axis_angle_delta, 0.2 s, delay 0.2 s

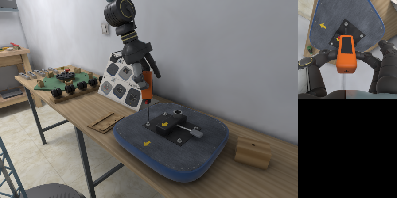R 631 -88 1034, 31 -13 -94, 47 88 3, 35, tips 0 -33 158, 30 95 176, 0 25 160, -30 96 176. Base. Camera 424 -736 1288, 28 86 -43, 95 -31 -2

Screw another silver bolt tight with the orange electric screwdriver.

position: -0.1 0.2 -1.1; rotation: -0.05 0.31 0.95 1.3; gripper: 2.0; thumb: 0.0 1.9 -0.9; index: 0.0 0.1 0.0; middle: 0.0 -3.0 -1.6; ring: 0.0 0.0 0.0
base: 0.0 0.0 0.0
